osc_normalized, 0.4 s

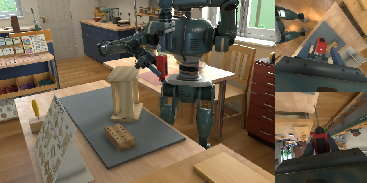R 439 -44 353, 17 80 -58, -98 21 0, 42. L 436 -17 478, 1 3 -100, 99 -16 1, 66. Base. Camera 1601 319 737, -85 -37 -37, -37 93 -5

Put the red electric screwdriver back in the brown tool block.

[0.164, -0.455, 0.072, 0.010, -0.003, -0.391, 0.42, -0.002, 0.000, 0.001, 0.000, 0.000, 0.000, -0.20, 0.000, 0.000, 0.000]
